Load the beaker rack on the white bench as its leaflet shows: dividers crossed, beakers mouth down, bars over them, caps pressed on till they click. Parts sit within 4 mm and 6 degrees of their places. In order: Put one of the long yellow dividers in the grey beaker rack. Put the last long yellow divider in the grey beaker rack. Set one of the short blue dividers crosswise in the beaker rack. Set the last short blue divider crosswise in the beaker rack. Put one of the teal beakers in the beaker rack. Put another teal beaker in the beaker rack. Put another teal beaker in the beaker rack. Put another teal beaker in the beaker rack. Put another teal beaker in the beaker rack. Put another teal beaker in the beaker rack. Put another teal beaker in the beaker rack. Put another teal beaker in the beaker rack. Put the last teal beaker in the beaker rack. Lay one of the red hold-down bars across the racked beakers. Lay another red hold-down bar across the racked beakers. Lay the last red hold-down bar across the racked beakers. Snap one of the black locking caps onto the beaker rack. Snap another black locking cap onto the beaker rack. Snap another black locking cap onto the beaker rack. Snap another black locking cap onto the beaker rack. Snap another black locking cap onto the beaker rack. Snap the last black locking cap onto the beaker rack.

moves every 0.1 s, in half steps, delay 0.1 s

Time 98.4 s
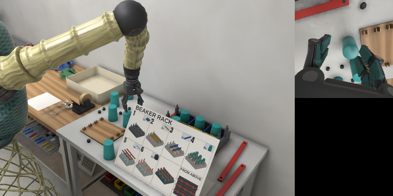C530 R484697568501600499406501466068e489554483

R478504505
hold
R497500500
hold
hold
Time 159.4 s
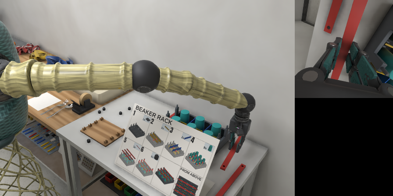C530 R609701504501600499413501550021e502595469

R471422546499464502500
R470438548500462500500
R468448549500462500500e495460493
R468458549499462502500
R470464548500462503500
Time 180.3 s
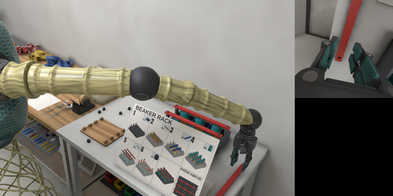C530 R610715479500600498424501565038e502606459

R497536500
R497528500
R499520502
R499514502
R500508500
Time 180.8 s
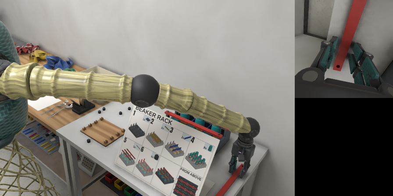C530 R609723479500600499423501564038e502613462

hold
hold
R499498502500500500462
R499498502
hold
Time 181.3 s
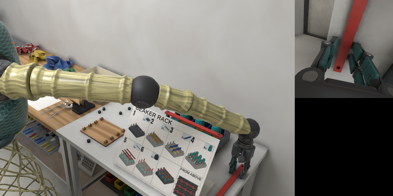C530 R610723479500600499423501564021e502614462

R497498500
hold
hold
hold
R499478502
R499454504
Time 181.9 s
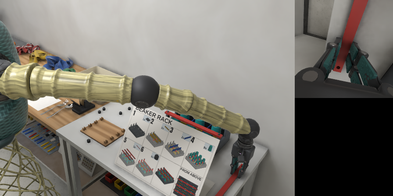C530 R609723479500600499423501564021e502612461

R500430521500496500500
R498418543500488500500e500450497
R495418564500482500500e501450508
R492424577499478502500
R485434588499472502500
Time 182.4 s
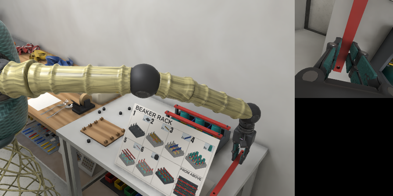C530 R609704490500600499417501556021e502598462

R481442592500468500500
R474448591500466500500
R469454589500464500500
R461460585500464500500
R456464579499464502500
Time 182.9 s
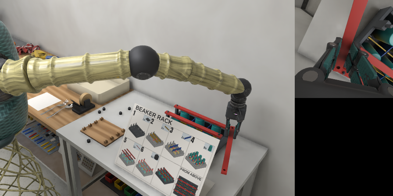C530 R603690514501600499404501528021e500585470

R450468573500462503500e492464509
R447474565502462501500e493466499
R443478557500464500500e491464495
R437478552500464500500
R431482546499464502500
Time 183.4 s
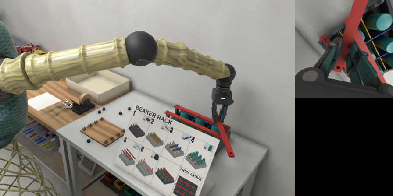C530 R589683532501600499400501493021e497574470

R428486541500464503500
R423488534502464501500
R417492526500464500500
R413496518499462502500e488470471
R409498514499462502500e490476468
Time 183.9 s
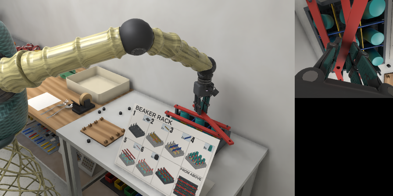C530 R568681541501600499409501459021e494564464

R403502506500464503500
R398508499500464503500
R397516491499466502500
R402522485499470502500e490486465
R422528483499476502500
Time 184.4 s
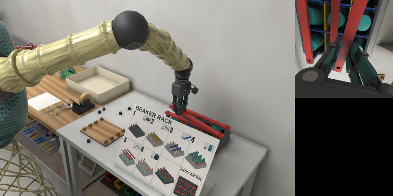C530 R541683541501600499428500430021e490557455

R445532484500484503500
R468528491500492503500
R485520495500496500500
R496510499
hold
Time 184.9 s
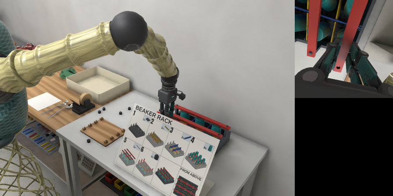C530 R531690538500600499437499423021e490558453

hold
R499504502
R499512502
R499512502
R499510502
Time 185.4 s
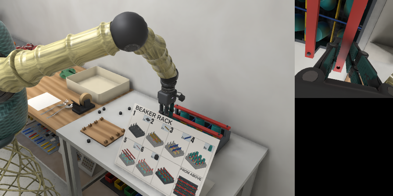C530 R531692538500600499436499423021e491559454

R500510500
R500512500
R499514502
R499516502
R499516502
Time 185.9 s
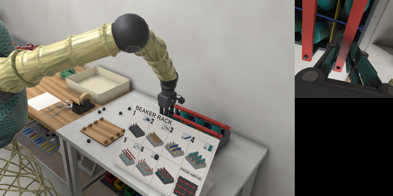C530 R531696538500600499436499423021e492560455

R499512502e504510501
hold
R497500500
hold
hold
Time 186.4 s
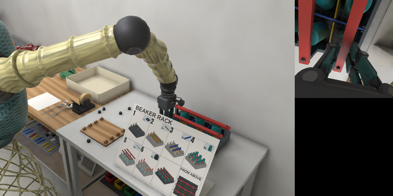C530 R531698538500600499436499423021e492561456

R500500500500500500516
hold
hold
hold
hold
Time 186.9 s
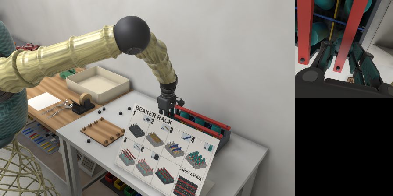C530 R531698538500600499436499423037e492562455

hold
R499480502
R496464505500500500497
R483458517
R465466531
R449478551e493478533
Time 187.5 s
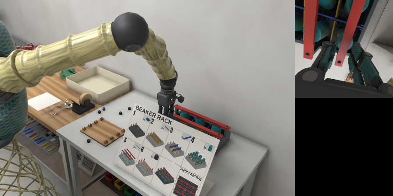C530 R528692540500600499436500423034e490556456

R434492565e497484550
R427504569e498484564
R426510571e497486571
R426516571e497492574
R427520569e495496577
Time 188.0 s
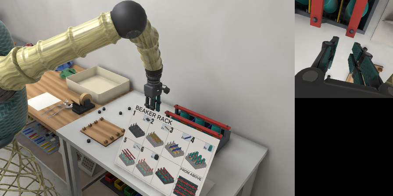C530 R510692558501600499436499423034e489552474

R429524568e493498579
R429526568e492502583
R429526568e489502583
R429530568e488510585
R429534568e487514586
